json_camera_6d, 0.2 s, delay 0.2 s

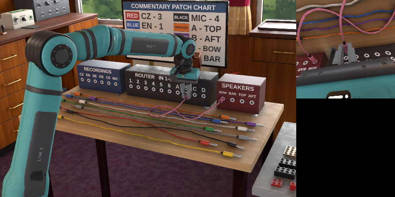R 159 -14 1587, 13 83 55, -92 -10 37, 13. Camera 648, -5 -93 -36
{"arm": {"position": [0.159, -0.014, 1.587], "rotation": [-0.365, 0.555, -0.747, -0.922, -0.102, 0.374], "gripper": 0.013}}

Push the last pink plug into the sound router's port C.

{"arm": {"position": [0.171, -0.003, 1.599], "rotation": [-0.448, 0.544, -0.710, -0.880, -0.128, 0.457], "gripper": 0.000}}
